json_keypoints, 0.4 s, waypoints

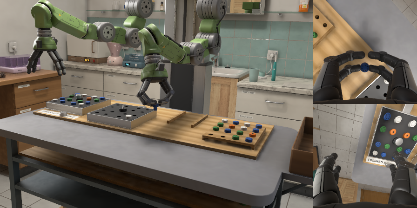R 581 -365 171, 0 0 -100, -26 97 0, 126, tips 18 -74 147, 18 74 147, -18 74 147, -18 -74 147. L 631 209 107, 26 27 -92, 72 -70 0, 5, tips 18 13 128, 18 -7 127, -18 -16 130, -18 16 130. Base. Camera 1613 719 390, -86 -45 -24, -47 88 3
{"right": {"points": [581.3, -364.8, 291.1, 599.9, -435.5, 171.1, 562.2, -294.3, 171.1], "thumb": [18.4, -73.8, 146.7], "index": [18.4, 73.7, 146.7], "middle": [-18.4, 73.7, 146.7], "ring": [-18.4, -73.7, 146.7]}, "left": {"points": [599.1, 176.3, 217.5, 639.6, 200.7, 106.5, 621.9, 218.0, 106.6], "thumb": [18.4, 13.3, 128.1], "index": [18.4, -7.5, 126.8], "middle": [-18.4, -16.0, 130.0], "ring": [-18.4, 16.4, 129.7]}, "base": [0.0, 0.0, 0.000]}

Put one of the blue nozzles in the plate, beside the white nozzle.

{"right": {"points": [581.8, -364.8, 291.1, 600.0, -435.0, 170.8, 562.5, -293.9, 171.3]}, "left": {"points": [607.6, 72.9, 215.5, 648.4, 96.9, 104.5, 630.8, 114.2, 104.5], "thumb": [18.4, 13.4, 127.6], "index": [18.4, -7.2, 126.7], "middle": [-18.4, -7.8, 127.0], "ring": [-18.4, 8.5, 126.3]}, "base": [0.1, 0.0, 0.000]}
